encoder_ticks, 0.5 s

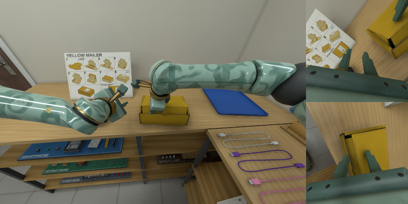R joints 117 19 -96 101 102 -87 21, 566 1 114, 44 17 -88, 89 -3 45, 44. L joints 125 43 -114 133 51 -86 70, 574 135 147, 90 -13 -42, -42 -50 -76, 30. Torso joints 214. Base. Head 0 37. Camera 209 0 411, 80 0 -60, 0 -100 0
3383,2262,961,3202,3208,1056,2289,44,3467,2536,748,3565,2628,1066,2845,30,214,0,0,2048,2049,2471

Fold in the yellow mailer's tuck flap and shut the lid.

3354,2243,973,3105,3357,1033,2204,44,3474,2490,706,3547,2593,1056,2776,30,218,0,0,2048,2049,2471
